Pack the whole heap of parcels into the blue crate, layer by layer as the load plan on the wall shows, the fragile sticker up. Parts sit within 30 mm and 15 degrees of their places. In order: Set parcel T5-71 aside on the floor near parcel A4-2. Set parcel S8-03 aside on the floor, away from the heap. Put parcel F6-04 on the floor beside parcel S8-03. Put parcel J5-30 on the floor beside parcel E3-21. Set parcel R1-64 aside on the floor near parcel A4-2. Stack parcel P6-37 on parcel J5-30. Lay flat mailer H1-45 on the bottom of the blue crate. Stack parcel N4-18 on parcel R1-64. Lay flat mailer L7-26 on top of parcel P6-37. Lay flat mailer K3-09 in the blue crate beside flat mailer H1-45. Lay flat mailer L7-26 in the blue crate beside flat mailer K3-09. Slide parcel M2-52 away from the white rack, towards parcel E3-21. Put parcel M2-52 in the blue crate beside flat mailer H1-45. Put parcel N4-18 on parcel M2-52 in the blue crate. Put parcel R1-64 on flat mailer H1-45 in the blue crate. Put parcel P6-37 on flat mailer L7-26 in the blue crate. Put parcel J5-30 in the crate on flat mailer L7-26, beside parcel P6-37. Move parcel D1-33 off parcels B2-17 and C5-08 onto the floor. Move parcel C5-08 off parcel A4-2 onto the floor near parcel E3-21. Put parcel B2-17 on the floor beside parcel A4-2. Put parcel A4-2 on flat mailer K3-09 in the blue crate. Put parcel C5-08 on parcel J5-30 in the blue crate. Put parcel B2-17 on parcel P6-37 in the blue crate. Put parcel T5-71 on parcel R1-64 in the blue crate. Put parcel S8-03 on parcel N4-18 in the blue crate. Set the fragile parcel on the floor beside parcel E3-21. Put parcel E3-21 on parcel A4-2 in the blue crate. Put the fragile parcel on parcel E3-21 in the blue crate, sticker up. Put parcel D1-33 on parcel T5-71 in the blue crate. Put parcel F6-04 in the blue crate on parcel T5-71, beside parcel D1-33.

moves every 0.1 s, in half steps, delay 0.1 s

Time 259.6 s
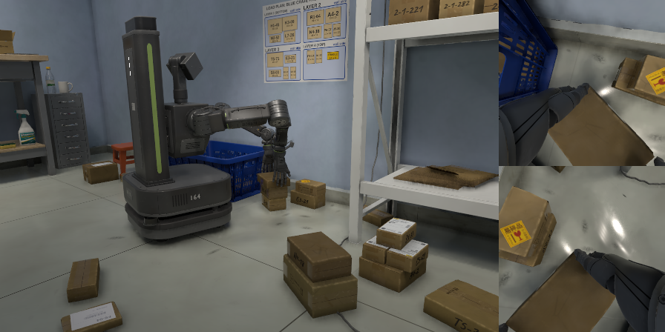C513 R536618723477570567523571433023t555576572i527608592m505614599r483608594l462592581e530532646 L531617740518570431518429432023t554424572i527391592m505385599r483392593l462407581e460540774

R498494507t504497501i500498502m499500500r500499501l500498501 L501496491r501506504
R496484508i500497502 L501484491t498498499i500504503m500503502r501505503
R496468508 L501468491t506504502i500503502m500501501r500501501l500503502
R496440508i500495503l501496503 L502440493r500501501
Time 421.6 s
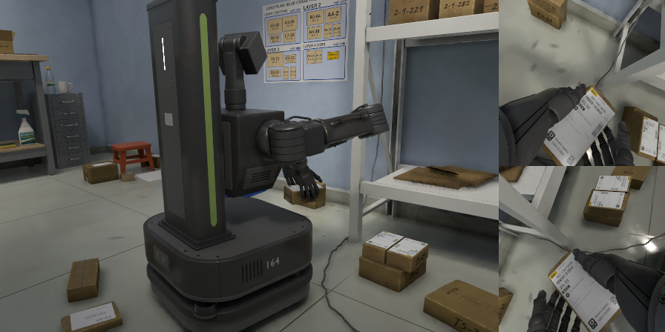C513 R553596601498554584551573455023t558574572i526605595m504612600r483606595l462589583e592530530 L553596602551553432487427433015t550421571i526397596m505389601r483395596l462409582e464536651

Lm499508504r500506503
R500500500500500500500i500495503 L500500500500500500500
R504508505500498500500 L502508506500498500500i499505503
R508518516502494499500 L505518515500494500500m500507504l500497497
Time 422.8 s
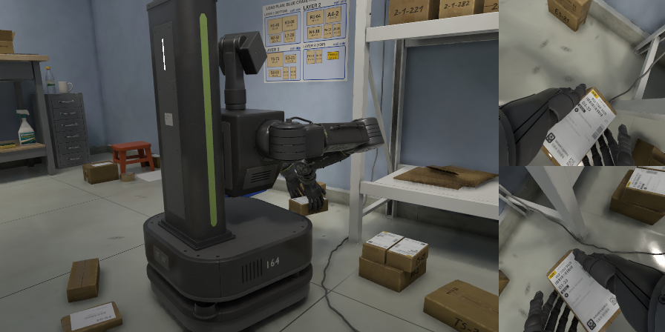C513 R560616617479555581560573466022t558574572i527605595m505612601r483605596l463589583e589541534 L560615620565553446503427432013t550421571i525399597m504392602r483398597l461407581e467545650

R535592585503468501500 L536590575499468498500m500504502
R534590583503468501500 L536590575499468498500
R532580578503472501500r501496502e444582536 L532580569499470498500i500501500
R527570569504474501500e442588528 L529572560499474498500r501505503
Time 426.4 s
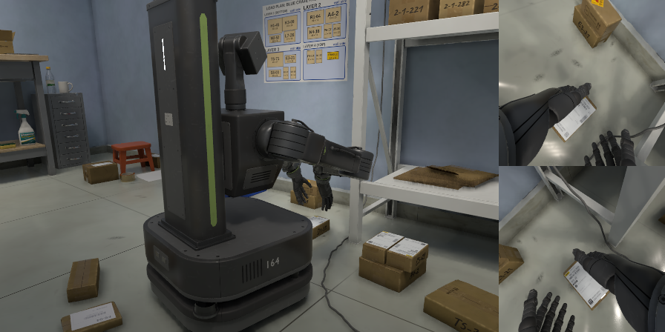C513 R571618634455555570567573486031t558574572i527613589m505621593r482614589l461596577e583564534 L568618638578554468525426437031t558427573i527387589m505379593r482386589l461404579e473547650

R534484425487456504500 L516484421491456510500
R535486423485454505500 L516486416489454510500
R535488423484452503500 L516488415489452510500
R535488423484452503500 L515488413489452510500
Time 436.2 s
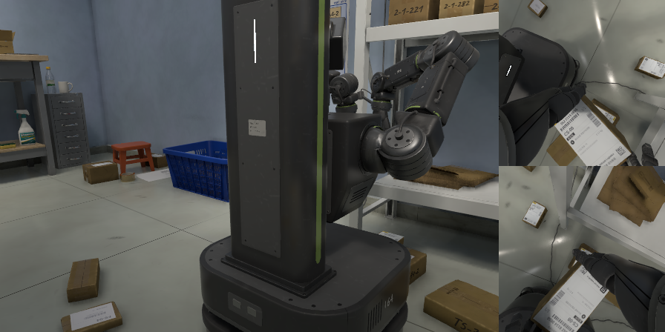C513 R595551551437569465561572533023t558574573i526606594m505613600r483606595l462590582e624486486 L584551546566569531562428530018t551421570i527394593m505388600r483394595l462408582e510488574

R478498499 Li498508505m499510505r500509505l500499498
Li498509505m500511505l500499499
Rl503493504
Rr502496502 Lr501509505
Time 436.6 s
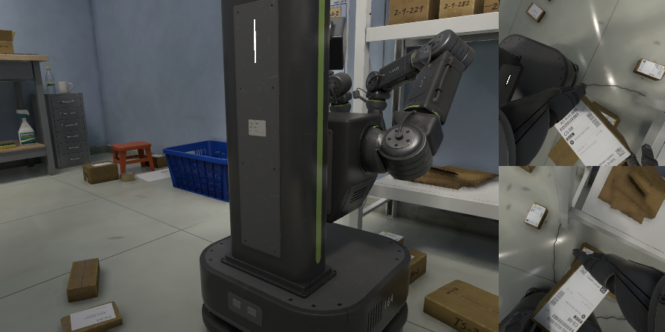C513 R592550552436569467561572532023t558574573i526606594m505612599r483606595l462589582e623486487 L581550547566569530563428528017t551421570i527394594m505388600r483394595l462408582e506488574

Rm501499501l503493504 Li499508504m499509505l499499498
Li499507504r501508504 B502503502
Ll499498498 B505508505
Lm500508504r501507504 B509515509
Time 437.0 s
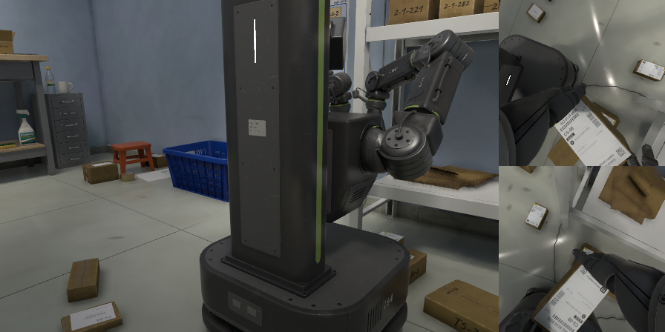C513 R591550553436569467561572532023t558574573i527606594m505613599r483606595l462590582e623486487 L580550548566569530563428529017t551421570i527394594m505388600r483395596l462408582e506487575

Rm500499501 Ll499498498 B513522513
B517529518
Rr501497503 Lm499509505r500508504 B521535522
B524541525
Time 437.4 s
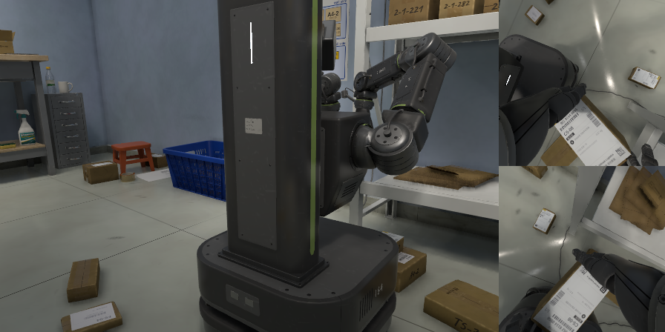C513 R584550567437569464560572534023t558574573i527606594m505613599r483606595l462590582e619486500 L573550561564569533562428531017t551421570i527394593m506388600r483394595l462408582e499487583

Rm499499501 B527546528
Ri498493504 B529551532
Rl502493505 Lr501508505 B531555534
Rr501496502 B533559536
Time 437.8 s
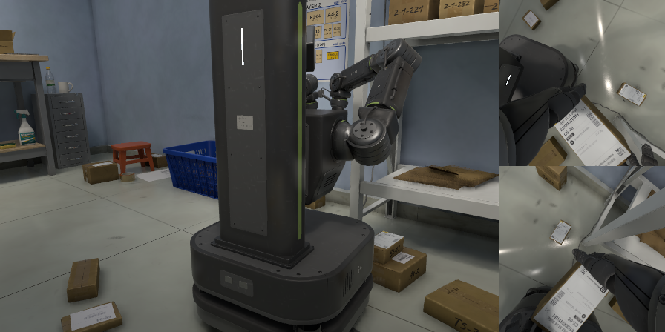C513 R568550592441569458557572539023t558574573i527606594m505613600r483607596l462590582e609486527 L558550586561569538559428536017t551421570i527394593m505388600r483394595l462408582e483487600

L508498504503500495500 B535562538
Lm500510505 B536564539
Rr501496502 Li498508505r501509505l500499499 B536564539
B536565540
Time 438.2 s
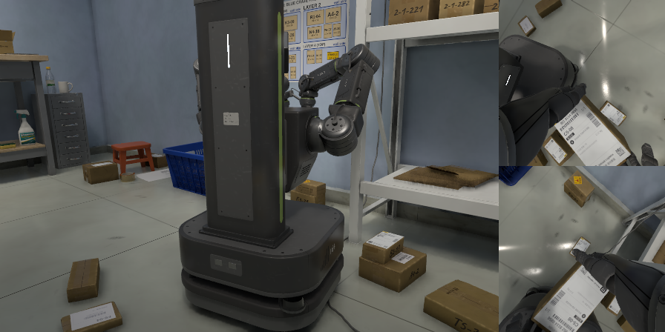C513 R544550624446569452552572545023t558574573i526606594m504613599r483607595l462590583e592486563 L535550616557569544555428542017t551421570i527394593m505388600r483394596l462408581e459488622

Ri498493505l503492504 B536564540
B536563539
Rm500498501 B535561537
Rr501495502 B533558535
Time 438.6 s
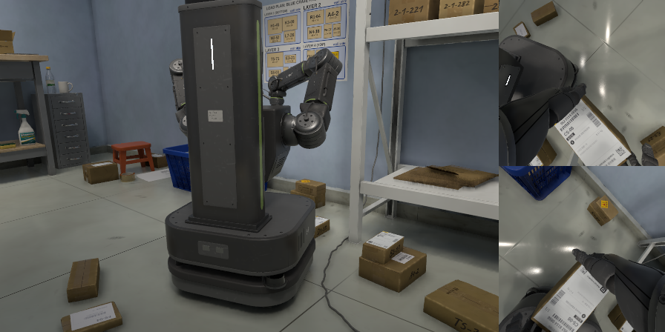C513 R516550653452569446547572551024t558574573i526607594m504613599r483607595l462590582e571486598 L508550644552569550550428548017t551421570i527394594m505388600r483394596l462408582e432488641

B531554533
Ri499492504 Ll499499498 B528550531
Rm501498501 B526545528
Ri499492504 Li499508505 B523540525
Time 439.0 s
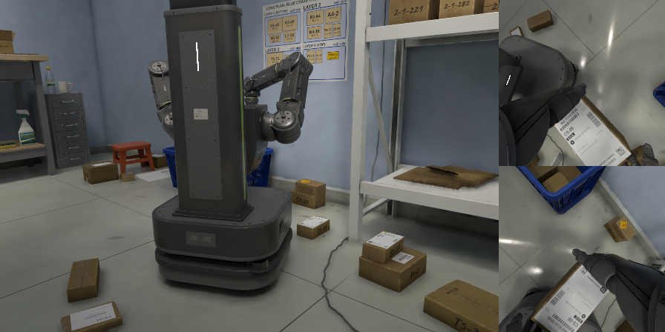C513 R490550675457569442542572555023t558574573i526606594m504613599r483606595l462590582e549486626 L482550665547569555545428553017t551421570i527394594m505388600r483394596l462408582e406488656

Rr501496503 B520534521
B516528517
Rr500497503 B512521513
B508513509
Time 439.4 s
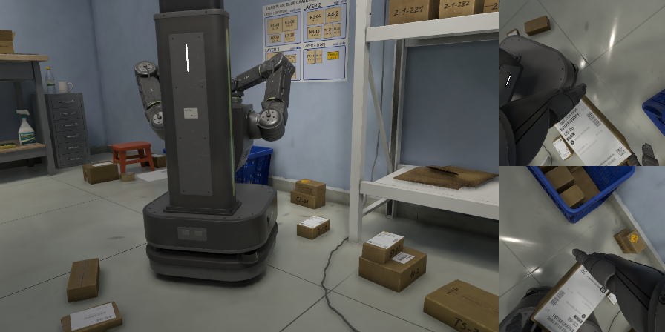C513 R473550687460569439538572558023t558574573i526606594m505613599r483606595l462590582e533486643 L466550677543569558542428555017t551421570i527394594m505388600r483394596l462408582e389488663

Rm500499501 Li498509505 B504506504
Lm499510505
Rr501496502
Rl503492504
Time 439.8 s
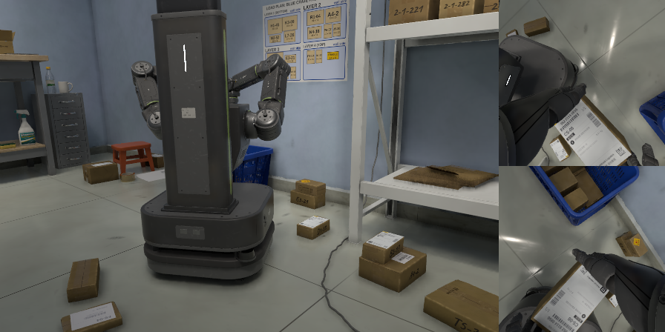C513 R470550689461569439538572558023t558574573i526606594m505613599r483607595l462590582e530486647 L463550679543569558541428556017t551421570i527394594m505388600r483394596l462408582e385488665

Li499508504
hold
Ri499492504 Lr500508504
Lm500509505
hold
Ri499492505 Li498507504l500499498
hold
Lm499509505
Li499508505
Lr501508504
Lm500510505
R497510491 L509506508
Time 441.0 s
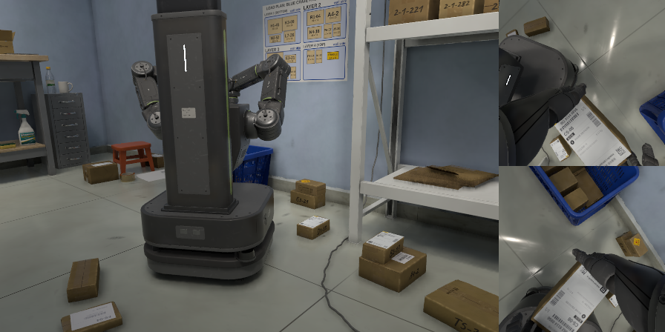C513 R470550689461569439538572558023t558574573i527606594m505613600r483606595l462590582e530486647 L463550679543569558541428556018t551421570i527393594m505388600r483394595l462408582e385488665

R504522492 L516518509
R516548497497504503500 L525544513503500497500l499499498
R527576499497506503500 L539572516505502496500
R537600502i498492504l502493505e542552530 L549598519505504496500
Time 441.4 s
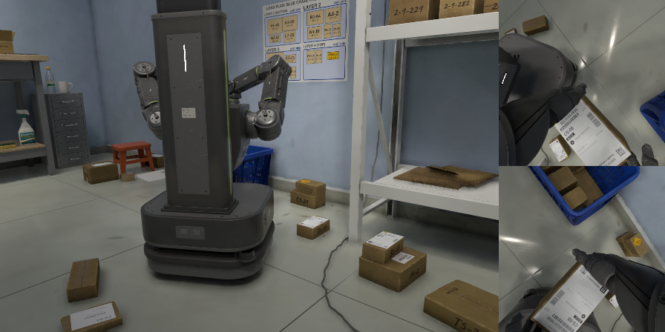C513 R472554689461569439538572558023t558574573i527606594m505613600r483606595l462590582e531487648 L465554679543569558541428556017t551421570i527394594m505388600r483394595l462408582e387488666

R544618506497508503500e555574538 L556614523505504496500
R549626507m500498501e567594543 L559622525503506497500
R551630506497508503500e564598540 L561624524
R551630506497508503500e551590533 L561626524503506495500m499509505
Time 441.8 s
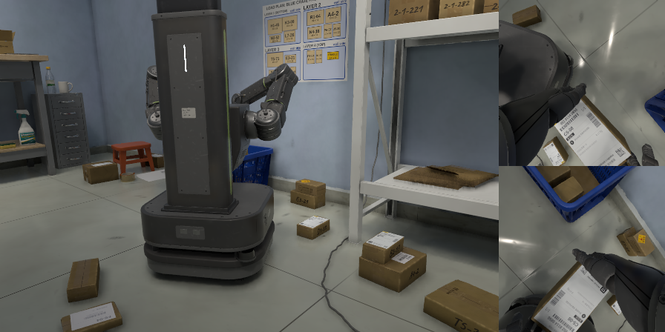C513 R480571692459569441539572557023t558574573i526606594m505613599r483606595l462590583e538496652 L472571682544569557543428554017t551421570i527394594m505388600r483394595l462408582e398492674

R551632506497508503500i499491505l503492504 L562626521
R551632506497508503500 L561626524504506494500
R551632506497508503500e534590520 L563626523505506496500e581594547
R551632506497508503500i499492505e534596518 L561626524505506496500e563628549
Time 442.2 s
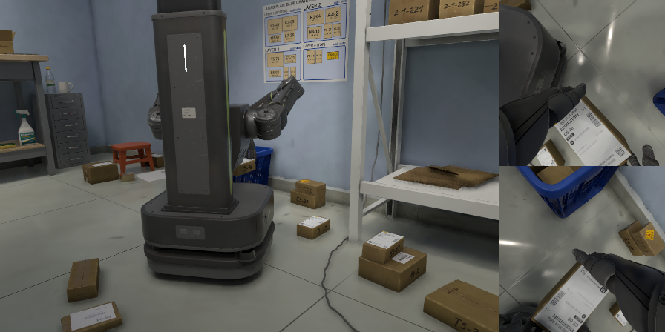C513 R488590694457569442541573555023t558574573i526605594m505613599r483606595l462590583e545508657 L481591685546569556544428553017t551421570i527394594m505388600r483394595l462408582e412501682

R551632506496508501500e536608513 L563626525503506497500e545654546
R551632506496508501500e533610510 L561628526503506495500e527674537
R551632506496508501500r500497502 L561628526e525680525
R551632506497508503500e523610501 L561628526504504494500e528666509
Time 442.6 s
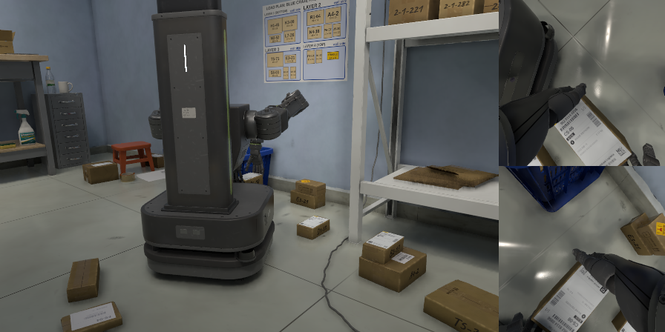C513 R497610697455569443543573554023t558574573i526606594m505613599r483606595l462590582e550523659 L489610687548570553547428552017t551421570i527394594m505388600r483394595l462408582e420521689

R551632506499508503500e518612498 L561628524505504496500e540646495
R548626505499508503500 L558620523505506496500l500499499e539632485
R543616502499508503500r501497502 L554610522e537612479
R532600500 L542594519e535588478
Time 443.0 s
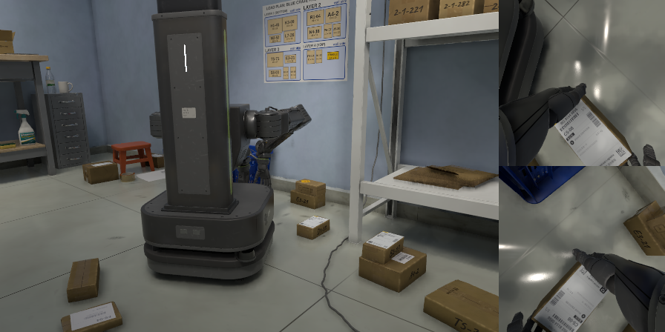C513 R506629699453569445545573552023t558574573i526606594m505613599r483606595l462590583e553538659 L498630690550570552548428550017t551421570i527394594m505388600r483394595l462408582e426545690

R518582498 L530576515504502494500m500509505
R507568496m500499501 L521562512
R498558494l503493503 L513552508r500508504
R495550491 L509544508i498507504
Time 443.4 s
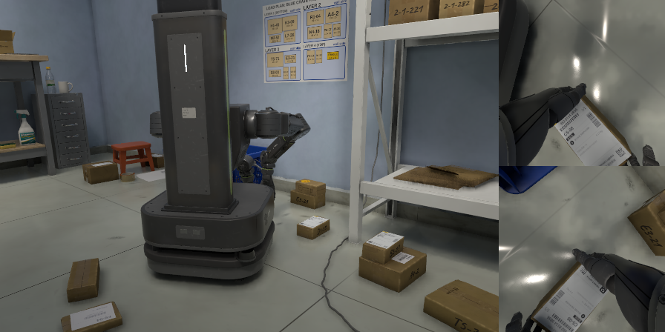C513 R510641700452569445545572552023t558574573i526606594m505613600r483606595l462589583e552548659 L502642691551569551549428549017t551421570i527394594m505388601r483395596l462408582e430556687

R493544492 L509538508e504536488
R490532491i499492504l502494504 L507526508l499499498e501534489
R490520491497502503500 Li499507504e502522493
L506504506r501507504
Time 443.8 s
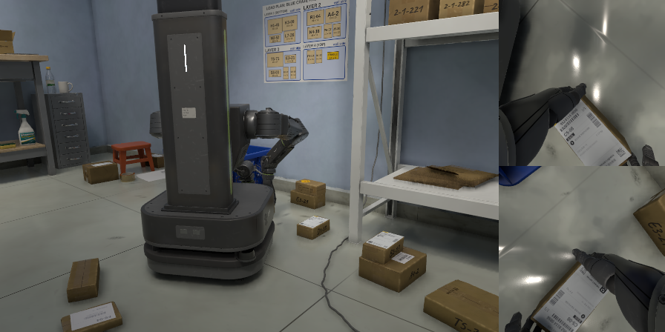C513 R511648700452569446546572552023t558574573i527606594m505613600r483606595l463589582e550553659 L502648691551569551549428549017t551421570i527394594m505389601r483395596l462408582e431562685

Rm501499501 Lm500508504
Ll500498498
Rl502494503 Li499506503
Ri499495503m500501499r499500500l501496502 Lr500507504l500501500
R492500494i499496503m500503498r500501499l501498502 Lt501501500i499505503m499506503r500506503l500499498
R492500496m500502498l501497502 L506496506t504503502i499500501m499500500r499500500
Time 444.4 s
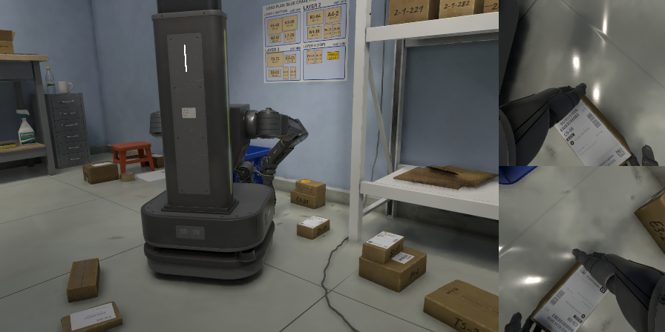C513 R511648700452569446546572552024t558574573i527606594m505614599r483607595l462590582e550554659 L502649691551569551548428549017t551421570i527395594m505389601r483395596l462409582e431563685

R496500499i500499501m500505496r500504497l501500501 L503496503t506504502i500495497m499493495r499494496l499497497
R501500502i500497502m500502498r500502499l501498502 L501496502t506504502i500497498m500494496l500498498
R504500505i500502498m500505496r499506495l500502499 L497498499i501494495m500491493r499492494l499496496
R506498506i500503497r499504497l499502498 L497498497i501495495m500495496r500495496l499496495
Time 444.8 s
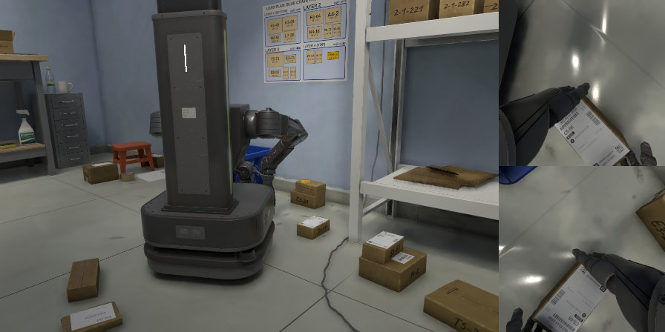C513 R510648700451568445545573551026t558574573i527607593m505618596r483611592l462592581e549555659 L502648692552568552548427548026t556425572i527390591m505383596r482390592l462407581e431563685

R504492505i501505496l499503497 L497492497i501497497l498495495
R503482503i501504497l499503497 L497482499
R503462501i501503498l499502498 L500462500i500501501l499497497
R500440500 L500440500
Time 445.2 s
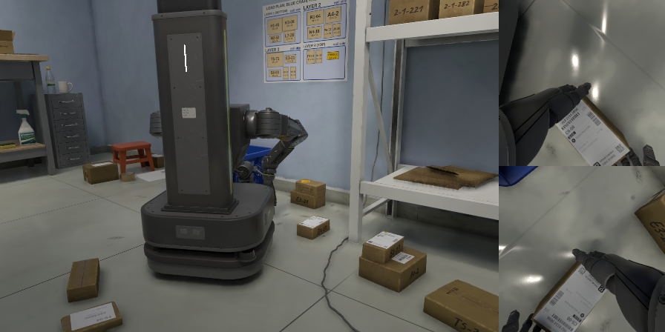C513 R511647701451568445545574550030t558574573i527612589m505621593r482615589l461596578e549555659 L502647691552567552547426548031t557426573i528386588m505378593r482385589l460404578e430562685

R500422500 L500422500
R500410500 L500412500
R500402500 L500404500
R500396500 L500396500
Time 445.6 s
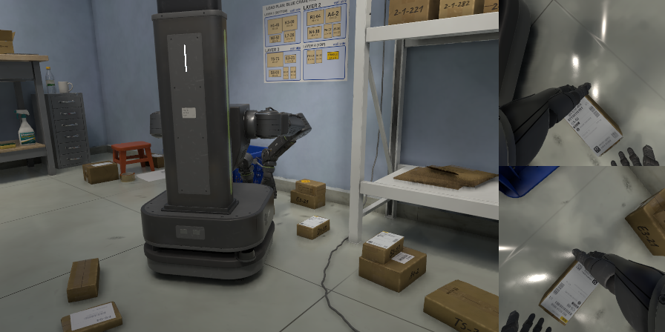C513 R511636701451568445545574551031t558574573i528613589m505621593r482614589l461596578e553548658 L502636691552567552547426548030t557426573i528387588m505378593r482385589l460403577e428556687

R500386500e524422490 L502384499e488426515
R500374500 L500374500e487420513
R499362498 L500362500e482418510
R499352498 L499354498
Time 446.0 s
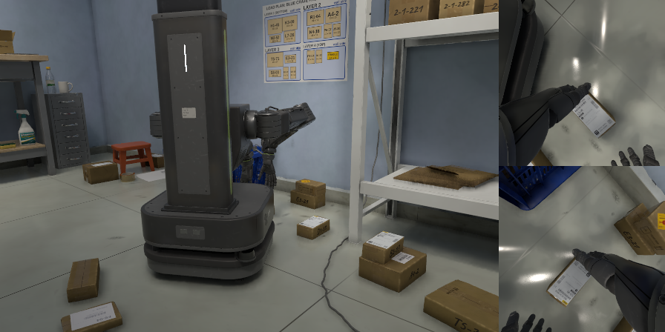C513 R511618701451568446545573551031t558574573i528613589m505621593r482614589l461596578e557536657 L502618691552567552547426548030t557426573i528387588m505378593r482385589l460403577e426546690

R499346498 L499348498e487398500
R500344500 L500346500e491378492
R500344500e506422475 L500344500e494366483
R499344498e494414477 L502344499e497362473
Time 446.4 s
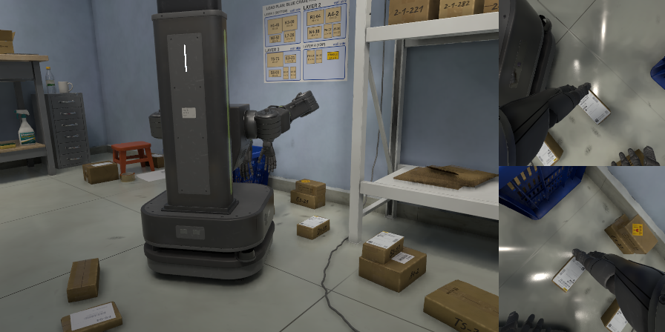C513 R511595701451568446545573551031t558574573i528613589m505621593r482614589l461596578e561523653 L502595691552567553547426548030t557426573i528387588m505378593r482385589l460403577e423531690

R494354494499504503500 L497354497503504501500e487374468
R487370487499510504500 L488370496504508501500e481396468
R473398475501520508500 L474398492509518501500e466412469
R459426465502530512500e522468465 L461426490513526502500e453432474
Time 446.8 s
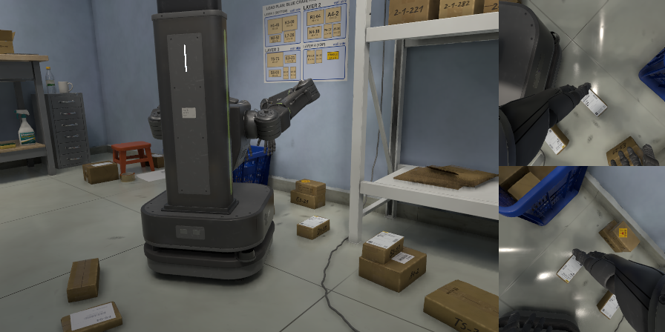C513 R510574700448567447546574549031t558574573i528613589m505621593r482614589l461596578e561511649 L501574691553567552549426546030t557426573i528387588m505378593r482385589l460403577e421511686

R447450455503538516500 L451450487517536501500e442450477
R439462449504544520500 L446464484519540500500e433468482
R433470446507546521500 L443470481519542500500
R429470446509548520500 L442472479521542499500
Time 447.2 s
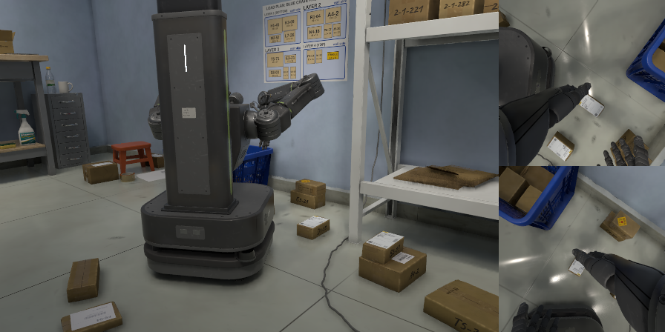C513 R502565694434564460549577542031t558574573i528613589m505621593r482614589l461596578e564506643 L494565689562563547556423530030t557426573i528387588m505378593r482385589l460403577e413502682

R427472446508546518500 L444474477521542499500
R428474448508546518500 L447476475520542497500
R437480458507538515500 L455480479516536497500
R451484468506530513500 L465484482512528498500
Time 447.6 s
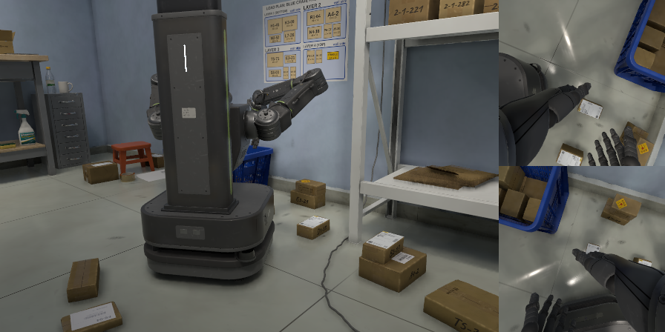C513 R490561687421558482551580533031t558574573i528613589m505621593r482614589l461596578e567501637 L486561685572557539559420508030t557426573i528387588m505378593r482385589l460403577e401500680

R470490479504518507500
L487494494504508499500
L495496497502504499500
hold
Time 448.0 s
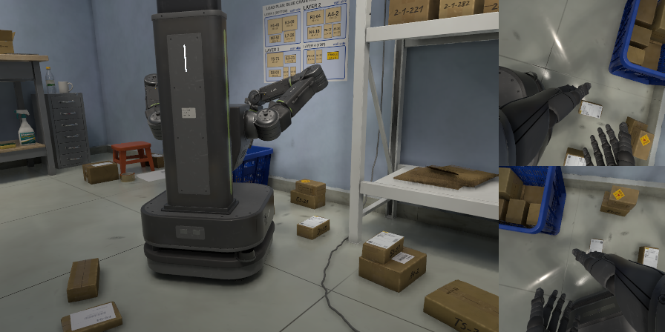C513 R485559684417555492551581530031t558574573i528613589m505621593r482614589l461596578e566498635 L483559684576555534559419499030t557426573i528387588m505378593r482385589l460403577e394500678

hold
hold
B500500499
B498497494
B496493485
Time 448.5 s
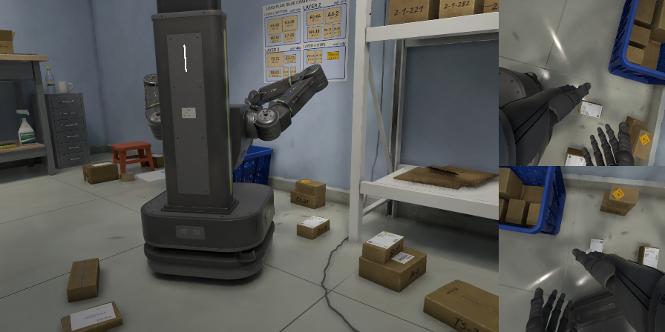C513 R485559684417555492551581530031t558574573i528613589m505621593r482614589l461596578e566497634 L483559684577555533559419499030t557426573i528387588m505378593r482385589l460403577e393501678

R499498498 B493489474
B490485465
B487481456
B485477448
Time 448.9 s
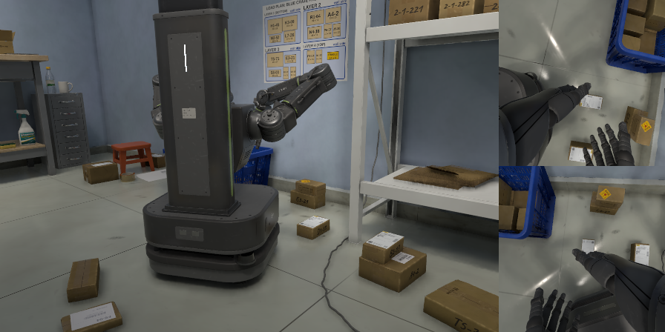C513 R497559678417555498553581525031t558574573i528613589m505621593r482614589l461596578e573497624 L495559677579555527558419494030t557426573i528387588m505378593r482385589l460403577e403501679

B483474440
B481472433
B479470427
B478468423
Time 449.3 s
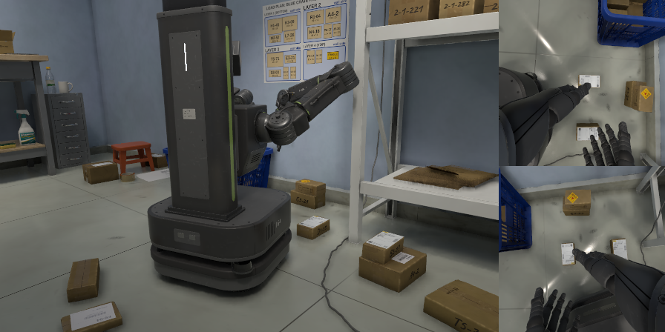C513 R522559660418555513557581515031t558574573i528613589m505621593r482614589l461596578e586497595 L519559660583555512556419484030t557426573i528387588m505378593r482385589l460403577e428501678

B476466419
B475465417
B475464416
B475465416
